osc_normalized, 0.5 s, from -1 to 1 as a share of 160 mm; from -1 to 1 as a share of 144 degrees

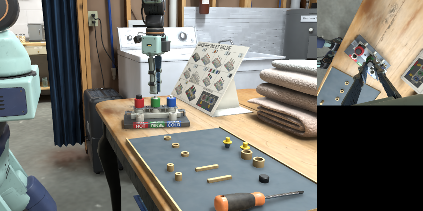R 476 304 891, 0 1 -100, 66 76 1, 21. Camera 160 -765 1112, 28 93 -25, 96 -29 0

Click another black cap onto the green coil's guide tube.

[0.011, 0.002, -0.041, -0.003, 0.001, 0.000, 0.81]
